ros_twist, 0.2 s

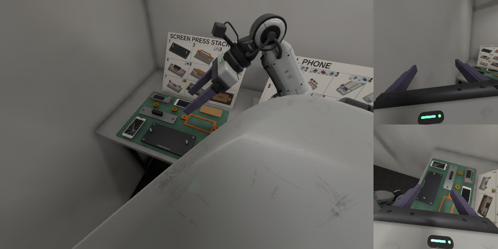R 368 -290 201, 44 46 -77, 62 -78 -11, 100. L 361 384 427, 91 -41 -11, -41 -91 0, 128. Base. Head -42 52. Camera 125 -51 506, 45 -41 -79, -68 -74 0

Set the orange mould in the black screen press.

right_twist: {linear: {x: -0.011, y: -0.140, z: -0.077}, angular: {x: -0.44, y: 0.23, z: -0.50}}
right_gripper: {position: 0.100}
left_twist: {linear: {x: 0.000, y: 0.000, z: 0.000}, angular: {x: 0.00, y: 0.00, z: 0.00}}
left_gripper: {position: 0.128}
cmd_vel: {linear: {x: 0.000, y: 0.000}, angular: {z: 0.00}}
head: {pan: 0.00, tilt: 0.00}
